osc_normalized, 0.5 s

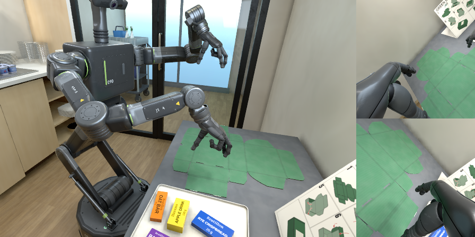R 607 -98 141, -9 -8 -99, 90 43 -11, 96, tips 15 -12 123, 23 106 124, 6 106 125, -10 40 66, -21 39 60. L 472 202 396, 0 0 -100, -100 0 0, 96, tips 15 12 123, 23 -106 124, 6 -106 125, -10 -40 66, -22 -39 60. Base. Camera 772 -702 557, -40 81 -43, 88 47 5

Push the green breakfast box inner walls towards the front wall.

[-0.007, 0.006, 0.001, 0.031, 0.021, -0.019, -1.00, 0.000, 0.000, 0.000, 0.000, 0.000, 0.000, 0.000, 0.000, 0.000, 0.000, 0.000, 0.000, 0.000, 0.000, 0.000, 0.000, 0.000, 0.000, 0.000, 0.000, 0.000, -1.00, 0.000, 0.000, 0.000, 0.000, 0.000, 0.000, 0.000, 0.000, 0.000, 0.000, 0.000, 0.000, 0.000, 0.000, 0.000, 0.000, 0.000, 0.000]
